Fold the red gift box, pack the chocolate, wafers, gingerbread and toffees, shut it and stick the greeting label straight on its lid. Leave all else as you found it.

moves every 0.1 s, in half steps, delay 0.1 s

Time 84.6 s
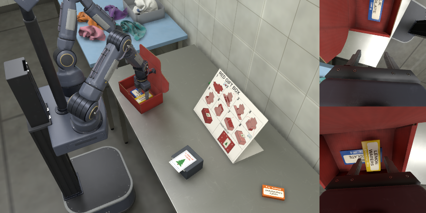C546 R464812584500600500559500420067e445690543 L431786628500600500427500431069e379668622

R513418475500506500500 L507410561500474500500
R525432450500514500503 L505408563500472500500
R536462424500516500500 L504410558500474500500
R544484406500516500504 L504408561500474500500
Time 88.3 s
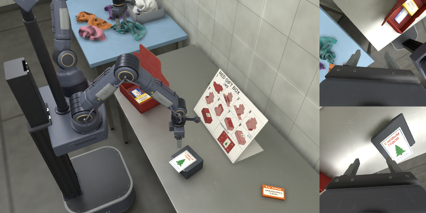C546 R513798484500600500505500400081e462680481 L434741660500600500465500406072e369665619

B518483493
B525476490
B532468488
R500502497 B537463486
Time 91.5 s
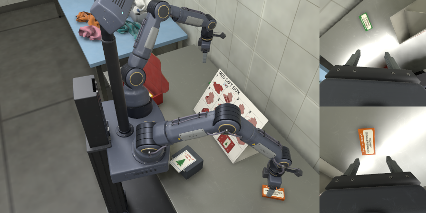C546 R614810424499600500480500402081e553699430 L558772612500600500483500401072e492676584

R548518511 L549596518501466499500
R515506502 L549594518500466500500
L549594518499466499500
L550596519500466497500
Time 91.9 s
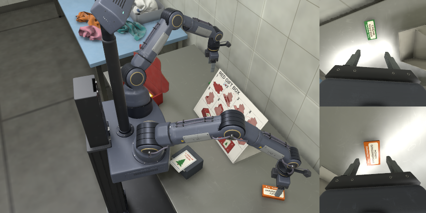C546 R623813426500600500478500402081e559710433 L569793615499600500509500400072e507690587

L550594517501468499500
L547588514501470499500
L528556510501480499500
L508520506
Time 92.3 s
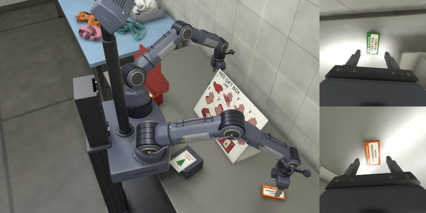C546 R623814426500600500478500402081e558710433 L580814619499600500532500405072e521712589

hold
L499496499
hold
hold
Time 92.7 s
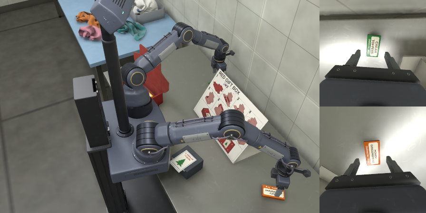C546 R623813426500600500478500402081e558710433 L580813619500600500532500405072e521712589

R499498499 L500496500
hold
R499498499
hold
L499498499
hold
R497516500 L499518499
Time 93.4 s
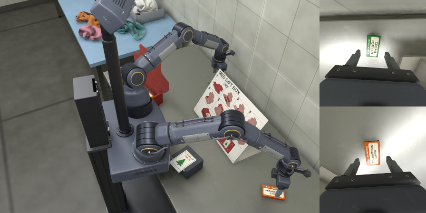C546 R623813425500600500478500402081e558710432 L580813619500600500532500405072e521712589

R497548500 L499550499500502500500
R497568500500502500500 L500568497
R497562500 L500560497
R497542500501500499495 L497542500500500500495
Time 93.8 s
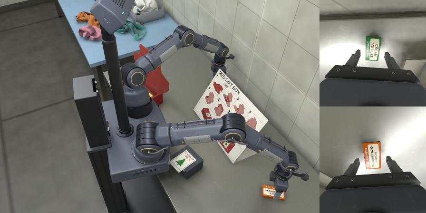C546 R623822425500600500478500403081e561716432 L581822619500600500531500405072e523718589

R497524500 L494526500
R499512499 L497514500
hold
R497500500500500500494 L499500499500500497495
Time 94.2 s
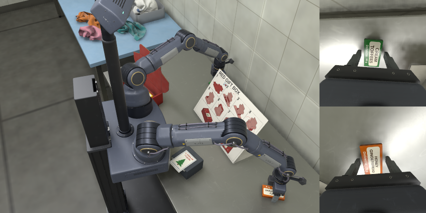C546 R623829425500600500478500403076e562720432 L580829619499600500531500405067e525723590

hold
R497498500500500500495 L497498500500500500495
hold
R500498500500500500495 L499498499500500500495
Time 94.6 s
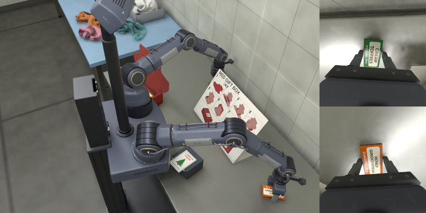C546 R623829426500600500478500403065e562721432 L580829618500600500531500405057e524723590

hold
R497498500500500500495 L499498499500500500495
hold
R497498500500500500495 L497498500500500500495
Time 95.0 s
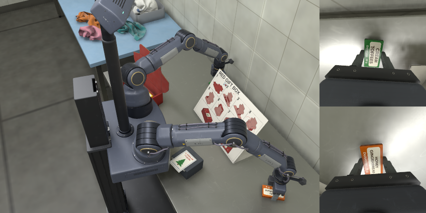C546 R623829426500600500478500403058e562721432 L581829618500600500531500405049e524723590

hold
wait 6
R499454499500494500500 L497458500500514500500
R497408500500488500500 L497416500500530500500
R491384502500486500500 L496392498500536500500
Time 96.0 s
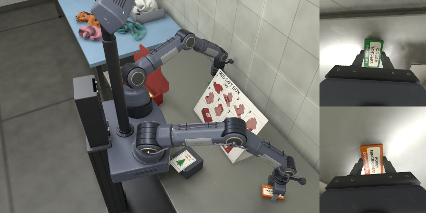C546 R623826425500600500479500402057e561718432 L580826618500600500528500404049e524721590

R480390508500486500500 L490396495500538500500
R457412518500488500500 L484404485500536500500
R429430529500486500500 L472406475500538500500
R409458534500486500500 L459416464500536500500
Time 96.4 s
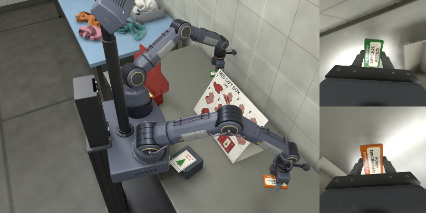C546 R619804428500600500489500401057e554700432 L579805617500600500501500400049e517705589

R402478541500486500500 L453424457500536500500
R399492546499486501500 L446430449499536501500
R404496552499486501500 L440438446499536501500
R411498562501486501500 L440442443500536500500
